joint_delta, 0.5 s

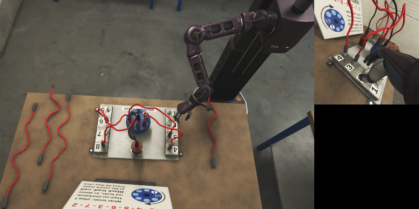R joints 59 79 -90 102 24 -65 132, 458 -475 954, 34 -1 -94, 26 -96 10, 34, tips 12 16 104, 20 62 105, 5 62 105, -8 33 56, -18 33 50. Torso joints 772. Base. Camera 928 -689 2069, -44 7 -90, -2 100 8

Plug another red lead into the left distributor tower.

R497544504556498489504501t500500500i500500500m499500499r500500500l500500500 B500500500
